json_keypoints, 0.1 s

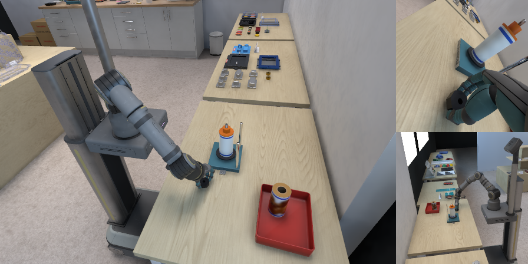R 442 -168 19, 0 0 -100, 45 89 0, 36, tips 13 14 105, 18 63 105, 3 62 105. Base. Camera 590 -702 708, -22 75 -63, 97 23 -6
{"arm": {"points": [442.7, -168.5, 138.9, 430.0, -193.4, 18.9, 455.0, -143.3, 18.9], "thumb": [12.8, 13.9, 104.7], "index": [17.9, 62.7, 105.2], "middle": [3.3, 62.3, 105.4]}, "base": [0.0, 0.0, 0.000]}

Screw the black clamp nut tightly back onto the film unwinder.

{"arm": {"points": [442.7, -168.6, 138.8, 433.8, -185.8, 18.8, 451.2, -151.0, 18.8], "thumb": [14.8, 38.9, 98.7], "index": [16.9, 49.7, 102.2], "middle": [3.3, 56.3, 103.4]}, "base": [-0.1, 0.1, 0.000]}
